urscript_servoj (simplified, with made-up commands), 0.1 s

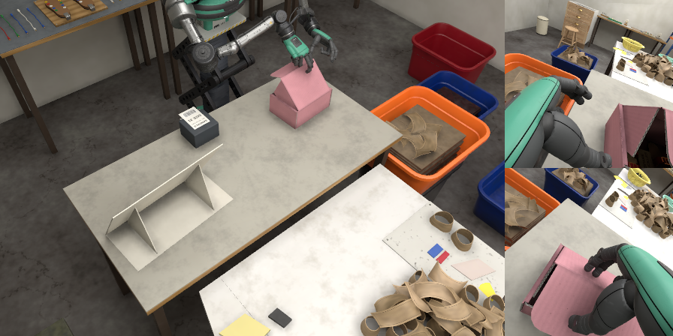R joints 66 20 -65 105 31 -92 73, 503 37 188, 1 13 -99, 100 -3 1, 66, tips 15 6 125, 24 87 126, 6 87 126, -10 41 62, -22 40 56. L joints 2 66 -24 126 0 -29 125, 492 184 145, 45 -71 -54, -87 -47 -11, 83, tips 15 2 124, 24 -96 125, 7 -96 125, -10 -40 66, -21 -39 60. Torso joints 286. Base. Camera 1463 -1200 1341, -46 46 -76, 70 71 1
right: servoj([1.1486, 0.3485, -1.1330, 1.8369, 0.5476, -1.6068, 1.2674])
right: rq_move(79)
right: set_thumb([0.015, 0.006, 0.125])
right: set_index([0.024, 0.087, 0.126])
right: set_middle([0.006, 0.087, 0.126])
right: set_ring([-0.010, 0.041, 0.062])
right: set_little([-0.022, 0.040, 0.056])
left: servoj([0.0341, 1.1524, -0.4242, 2.2032, -0.0065, -0.5042, 2.1774])
left: rq_move(34)
left: set_thumb([0.015, 0.002, 0.124])
left: set_index([0.024, -0.096, 0.125])
left: set_middle([0.007, -0.096, 0.125])
left: set_ring([-0.010, -0.040, 0.066])
left: set_little([-0.021, -0.039, 0.060])
set_torso([0.286])
set_base([0.000, 0.000, 0.0000])

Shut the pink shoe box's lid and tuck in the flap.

right: servoj([1.1474, 0.3498, -1.1324, 1.8374, 0.5474, -1.6046, 1.2679])
right: rq_move(83)
right: set_thumb([0.016, 0.006, 0.125])
right: set_index([0.024, 0.086, 0.126])
right: set_middle([0.006, 0.086, 0.126])
right: set_ring([-0.010, 0.041, 0.063])
right: set_little([-0.021, 0.040, 0.057])
left: servoj([0.3349, 1.2682, -0.6779, 2.1039, 0.2889, -0.3582, 1.8985])
left: rq_move(33)
left: set_little([-0.021, -0.039, 0.059])
set_base([0.000, 0.000, 0.0002])
